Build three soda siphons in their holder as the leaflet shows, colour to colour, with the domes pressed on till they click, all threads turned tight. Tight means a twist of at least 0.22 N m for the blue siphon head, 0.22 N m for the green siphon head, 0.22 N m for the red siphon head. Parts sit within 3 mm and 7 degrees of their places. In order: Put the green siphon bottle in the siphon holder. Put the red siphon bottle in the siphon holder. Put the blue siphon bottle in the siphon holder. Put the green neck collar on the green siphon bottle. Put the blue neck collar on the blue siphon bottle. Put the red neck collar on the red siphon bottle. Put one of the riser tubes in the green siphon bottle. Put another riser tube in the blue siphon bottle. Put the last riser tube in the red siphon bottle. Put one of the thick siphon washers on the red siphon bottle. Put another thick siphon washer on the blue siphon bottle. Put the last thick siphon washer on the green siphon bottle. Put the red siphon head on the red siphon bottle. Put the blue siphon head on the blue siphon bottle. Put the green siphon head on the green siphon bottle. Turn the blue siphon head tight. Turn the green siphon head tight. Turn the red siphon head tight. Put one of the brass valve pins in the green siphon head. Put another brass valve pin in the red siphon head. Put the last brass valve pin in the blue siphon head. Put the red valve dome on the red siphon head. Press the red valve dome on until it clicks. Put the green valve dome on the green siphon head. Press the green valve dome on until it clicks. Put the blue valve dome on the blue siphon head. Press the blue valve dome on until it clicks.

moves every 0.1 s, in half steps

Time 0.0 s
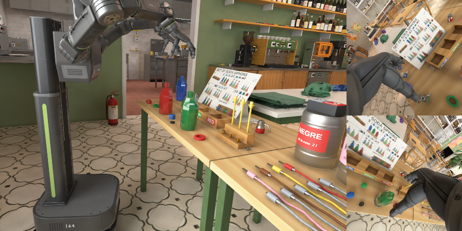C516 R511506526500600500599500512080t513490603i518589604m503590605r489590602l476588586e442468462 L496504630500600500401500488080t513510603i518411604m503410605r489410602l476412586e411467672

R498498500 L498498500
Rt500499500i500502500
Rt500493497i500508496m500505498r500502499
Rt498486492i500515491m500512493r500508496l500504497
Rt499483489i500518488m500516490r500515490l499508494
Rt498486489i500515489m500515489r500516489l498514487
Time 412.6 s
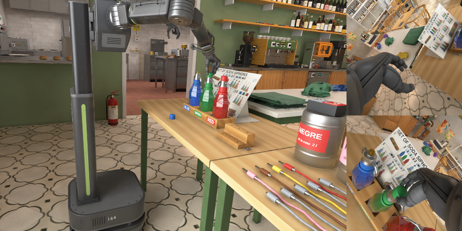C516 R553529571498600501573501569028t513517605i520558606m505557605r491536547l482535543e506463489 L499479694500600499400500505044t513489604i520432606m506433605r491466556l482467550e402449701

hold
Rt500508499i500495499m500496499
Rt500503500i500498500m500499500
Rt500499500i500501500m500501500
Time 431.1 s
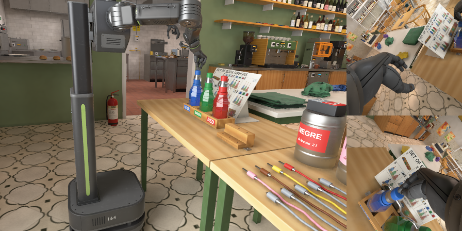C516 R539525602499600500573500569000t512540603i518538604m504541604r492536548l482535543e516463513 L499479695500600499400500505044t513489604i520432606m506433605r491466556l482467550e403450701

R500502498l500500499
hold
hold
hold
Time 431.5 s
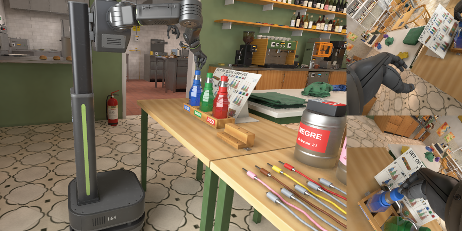C516 R539525602500600500573500569000t512540603i519538604m504541604r491536547l482535543e516463512 L499479694501600499400501505044t513489604i520432606m506433605r491466556l482467550e402449701

R498484498t504522488i497490495m499489494
R496464497t502507497i501503501m500502500r500499501l500500501
R489436494t500475505i504526505m501528504r500499503l501498504
R476422487t500452501i501545501m502542502r500499504l500499505
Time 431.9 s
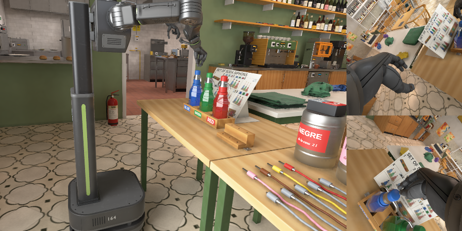C516 R538518602500600500573500569012t512530606i522553608m506557608r491535549l482534545e516460511 L499479695500600499400500505044t513489604i520432606m506433605r491466556l482467550e402449702

R451424477t500452499i501538499m500541499l501498506e488460477
R427438468i498527496r501498504e484462465
R408454459t500487497i498512497
R398466455r500499503
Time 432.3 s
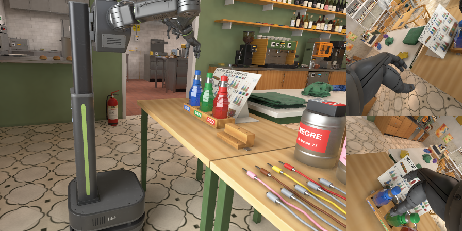C516 R525508596500600501573499569080t512490603i521589604m505589605r492533554l482532550e513454505 L499479695500600499400500505044t513489604i520432606m506433605r491466556l482467550e402449702

R398474455
R402478458
R421482465e488484479
R442488473
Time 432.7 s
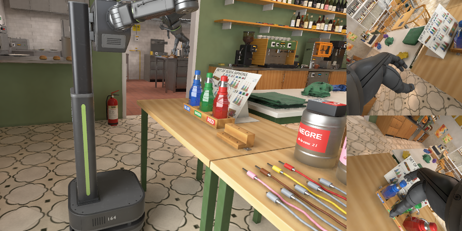C516 R510504589501600501573499569080t512489603i520589604m505590605r492533555l482532550e510452499 L499479694500600499400500505044t513489604i520432606m506433605r491466556l482467550e402449701

R466494484
hold
R494498497
hold
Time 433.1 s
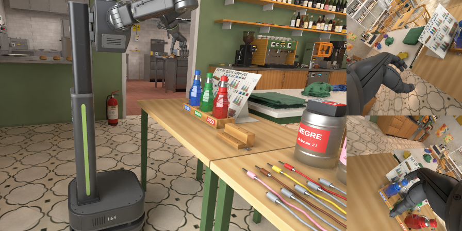C516 R507503588500600500573500569080t512489603i520589604m505590605r492533555l482532550e509451498 L499479695500600499400500505044t513489604i520432606m506433605r491466556l482467550e402449701

hold
hold
hold
hold
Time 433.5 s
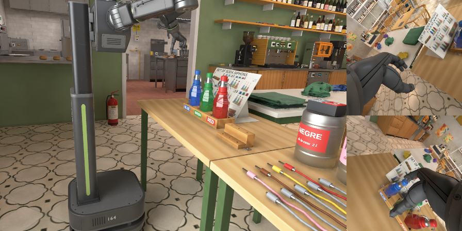C516 R507503588500600500573500569080t512489603i520589604m505590605r492533555l482532550e509451498 L499479694500600499400501505044t513489604i520432606m506433605r491466556l482467550e402450701

hold
hold
hold
hold
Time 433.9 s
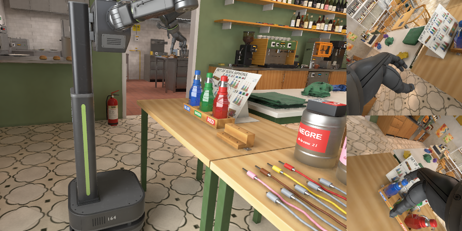C516 R507503588500600500573500569080t512489603i520589604m505590605r492533555l482532550e509451498 L499479694500600499400501505044t513489604i520432606m506433605r491466556l482467550e402450701

done
